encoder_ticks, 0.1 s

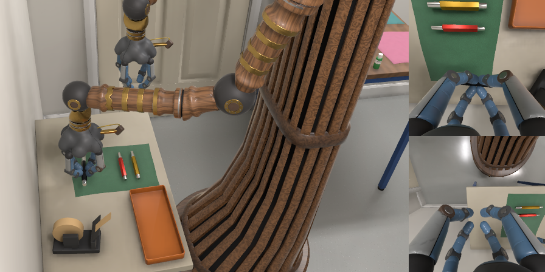R joints 86 48 -134 119 33 -83 10, 388 -235 161, 0 0 -100, 70 71 0, 29, tips 0 -25 179, 25 0 179, 0 24 179, -25 0 179. L joints -26 11 6 74 -1 -85 -23, 585 52 61, 0 0 -100, -74 67 0, 13, tips 0 17 175, 13 6 173, -2 -15 174, -15 -5 174. Torso joints 632. Base. Camera 613 1172 1213, -25 -70 -67, -96 25 10
3021,2597,527,3407,2421,1103,2159,29,0,-25,179,25,0,179,0,24,179,-25,0,179,1757,2177,2121,2892,2033,1077,1790,13,0,17,175,13,6,173,-2,-15,174,-15,-5,174,632,0,0,2048

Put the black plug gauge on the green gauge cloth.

3020,2596,527,3406,2420,1103,2159,30,0,-25,179,25,0,179,0,25,179,-25,0,179,1721,2125,2100,2953,2047,1064,1854,0,-1,-3,162,-7,-11,159,3,8,158,9,13,157,632,0,0,2048
